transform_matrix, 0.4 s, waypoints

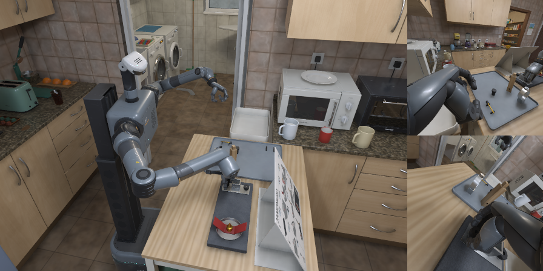R 540 -197 54, 0 0 -100, 5 100 0, 29, tips 17 24 124, 26 69 125, 6 70 125, -13 41 66. L 464 323 222, -1 -66 -75, -98 17 -13, 12, tips 17 -26 108, 26 -66 109, 6 -44 74, -13 -40 66. Base. Camera 551 -1178 1005, -10 82 -56, 99 12 0
right matrix: -0.998 0.055 -0.003 0.540 0.055 0.998 -0.002 -0.197 0.003 -0.002 -1.000 0.054; gripper: 0.029; thumb: 0.017 0.024 0.124; index: 0.026 0.069 0.125; middle: 0.006 0.070 0.125; ring: -0.013 0.041 0.066
left matrix: -0.214 -0.977 -0.010 0.464 -0.736 0.168 -0.656 0.323 0.642 -0.133 -0.755 0.222; gripper: 0.012; thumb: 0.017 -0.026 0.108; index: 0.026 -0.066 0.109; middle: 0.006 -0.044 0.074; ring: -0.013 -0.040 0.066
base: 0.000 0.000 0.000

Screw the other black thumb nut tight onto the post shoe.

right matrix: -0.908 -0.419 -0.005 0.540 -0.419 0.908 -0.003 -0.197 0.006 0.000 -1.000 0.054; gripper: 0.023; thumb: 0.016 0.028 0.123; index: 0.025 0.068 0.125; middle: 0.006 0.069 0.125
left matrix: -0.218 -0.976 -0.007 0.463 -0.738 0.170 -0.653 0.324 0.638 -0.137 -0.757 0.222; thumb: 0.018 -0.026 0.108; index: 0.025 -0.066 0.109; middle: 0.006 -0.044 0.075
base: 0.000 0.000 0.001
